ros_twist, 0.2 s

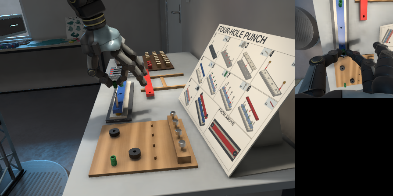R 619 -130 134, 11 23 -97, 99 -2 10, 9, tips 0 -18 176, 30 95 176, 0 15 178, -30 95 176. Base. Camera 768 -801 360, -7 91 -40, 100 4 -8

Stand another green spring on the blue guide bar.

twist: {linear: {x: 0.000, y: 0.014, z: -0.074}, angular: {x: 0.02, y: 0.00, z: 0.00}}
gripper: {position: 0.000}
thumb: {thumb_x: 0.000, thumb_y: 0.000, thumb_z: 0.000}
index: {index_x: 0.000, index_y: 0.000, index_z: 0.000}
middle: {middle_x: 0.000, middle_y: 0.000, middle_z: 0.000}
ring: {ring_x: 0.000, ring_y: 0.000, ring_z: 0.000}
cmd_vel: {linear: {x: 0.000, y: 0.000}, angular: {z: 0.00}}
